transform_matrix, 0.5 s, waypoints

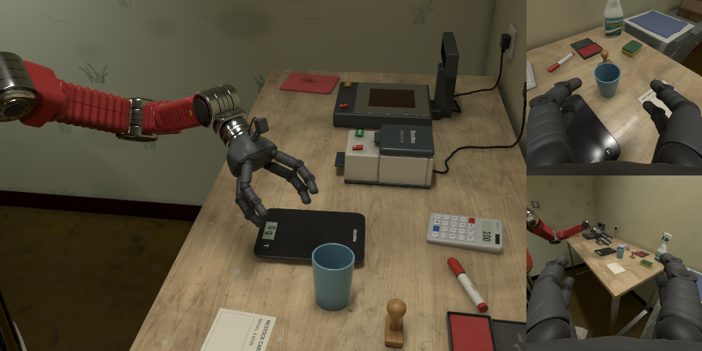R 561 -91 326, -15 99 -8, 98 15 9, 126, tips 18 -74 147, 18 74 147, -18 74 147, -18 -74 147. L 424 590 164, 85 5 -52, 7 -100 2, 98, tips 18 59 147, 18 -55 147, -18 -55 147, -18 55 147. Camera 1135 98 743, -73 46 -51, 55 83 -4
right matrix: -0.100 0.984 -0.146 0.561 0.067 0.153 0.986 -0.091 0.993 0.089 -0.082 0.326; gripper: 0.126; thumb: 0.018 -0.074 0.147; index: 0.018 0.074 0.147; middle: -0.018 0.074 0.147; ring: -0.018 -0.074 0.147
left matrix: 0.519 0.070 0.852 0.424 0.049 -0.997 0.052 0.590 0.853 0.015 -0.521 0.164; gripper: 0.098; thumb: 0.018 0.059 0.147; index: 0.018 -0.055 0.147; middle: -0.018 -0.055 0.147; ring: -0.018 0.055 0.147

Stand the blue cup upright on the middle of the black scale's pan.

right matrix: -0.100 0.984 -0.147 0.562 0.067 0.154 0.986 -0.090 0.993 0.089 -0.081 0.326
left matrix: 0.635 0.117 0.764 0.454 0.077 -0.993 0.089 0.606 0.769 0.002 -0.640 0.133; gripper: 0.096; thumb: 0.018 0.056 0.146; index: 0.018 -0.056 0.146; middle: -0.018 -0.056 0.146; ring: -0.018 0.056 0.146
